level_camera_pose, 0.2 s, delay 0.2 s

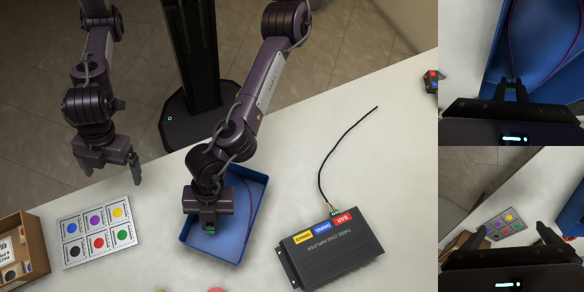R -277 683 234, -6 94 -33, 98 0 -19, 110. L -53 765 133, -1 92 -39, 100 0 -3, 20. Camera 804, -4 91 41, 100 4 0
R431671309494594467598500481110 L487691283499592461600500497020

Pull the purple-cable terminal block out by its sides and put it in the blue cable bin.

L487696283499592461600500497000
